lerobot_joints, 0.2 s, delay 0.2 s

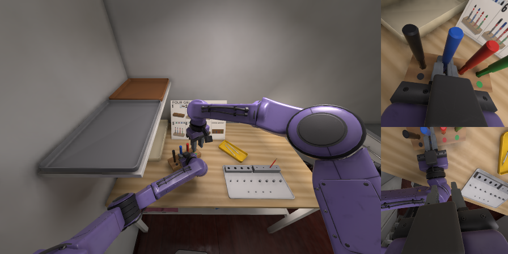R joints 124 0 47 73 -17 -81 33, 545 2 1014, 0 0 -100, 63 -78 0, 31. L joints 41 6 116 72 -57 111 -124, 621 99 832, 69 52 -50, 60 -80 0, 11. Torso joints 766. Base. Camera 134 6 1491, 76 5 -65, 7 -100 0
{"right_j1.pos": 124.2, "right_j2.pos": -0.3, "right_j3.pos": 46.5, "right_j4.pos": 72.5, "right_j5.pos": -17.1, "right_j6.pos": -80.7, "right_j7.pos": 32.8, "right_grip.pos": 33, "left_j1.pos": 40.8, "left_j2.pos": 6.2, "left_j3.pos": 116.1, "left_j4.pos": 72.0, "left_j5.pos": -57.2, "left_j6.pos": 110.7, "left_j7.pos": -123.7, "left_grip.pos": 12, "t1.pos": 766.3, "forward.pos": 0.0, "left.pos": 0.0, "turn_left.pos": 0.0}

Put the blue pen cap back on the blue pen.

{"right_j1.pos": 124.1, "right_j2.pos": -0.4, "right_j3.pos": 46.5, "right_j4.pos": 72.4, "right_j5.pos": -17.1, "right_j6.pos": -80.7, "right_j7.pos": 32.7, "right_grip.pos": 33, "left_j1.pos": 40.6, "left_j2.pos": 6.0, "left_j3.pos": 115.8, "left_j4.pos": 70.9, "left_j5.pos": -56.7, "left_j6.pos": 109.3, "left_j7.pos": -122.3, "left_grip.pos": 0, "t1.pos": 766.3, "forward.pos": 0.0, "left.pos": 0.0, "turn_left.pos": 0.0}
